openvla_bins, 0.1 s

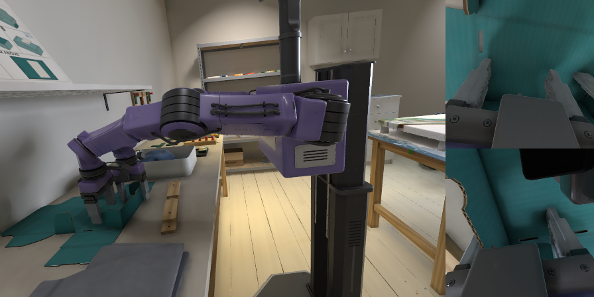R -314 176 821, 11 96 25, -99 11 5, 71. L -364 189 705, 2 92 39, 2 -39 92, 76. Base. Camera 363, -9 -96 -25

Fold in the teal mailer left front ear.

128 128 128 128 128 128 195 129 132 132 122 128 127 207 128 128 128
